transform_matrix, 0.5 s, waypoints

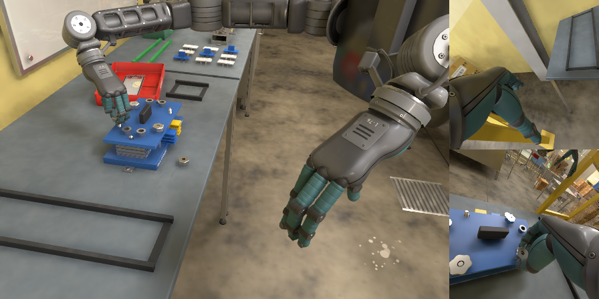R 597 -358 99, -1 0 -100, -21 98 0, 22, tips 14 28 124, 23 66 125, 6 64 125, -10 44 55. L 496 235 229, 0 0 -100, -100 0 0, 96, tips 15 12 123, 21 -106 124, 4 -106 125, -12 -107 122. Base. Camera 792 433 533, -46 -69 -56, -85 53 5
right matrix: -0.977 -0.211 -0.007 0.597 -0.211 0.977 0.002 -0.358 0.006 0.004 -1.000 0.099; gripper: 0.022; thumb: 0.014 0.028 0.124; index: 0.023 0.066 0.125; middle: 0.006 0.064 0.125; ring: -0.010 0.044 0.055
left matrix: 0.000 -1.000 0.000 0.496 -1.000 0.000 0.000 0.235 0.000 0.000 -1.000 0.229; gripper: 0.096; thumb: 0.015 0.012 0.123; index: 0.021 -0.106 0.124; middle: 0.004 -0.106 0.125; ring: -0.012 -0.107 0.122
base: 0.000 0.000 0.000

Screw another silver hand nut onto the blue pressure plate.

right matrix: -0.977 -0.211 -0.006 0.597 -0.211 0.977 0.002 -0.358 0.006 0.004 -1.000 0.097; gripper: 0.008; thumb: 0.016 0.043 0.120; index: 0.022 0.057 0.123; middle: 0.006 0.057 0.122
